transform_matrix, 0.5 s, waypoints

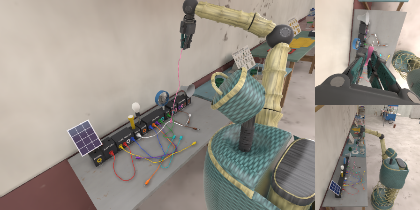R 639 -354 667, 29 -8 -95, -95 12 -30, 12. Base. Camera -154 532 976, 68 -51 -52, -66 -74 -14
matrix: -0.135 -0.946 0.295 0.639 -0.990 0.117 -0.076 -0.354 0.037 -0.302 -0.953 0.667; gripper: 0.012
base: 0.000 0.000 0.000

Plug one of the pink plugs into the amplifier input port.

matrix: -0.094 -0.959 0.268 0.565 -0.986 0.052 -0.160 -0.494 0.139 -0.279 -0.950 0.618; gripper: 0.000
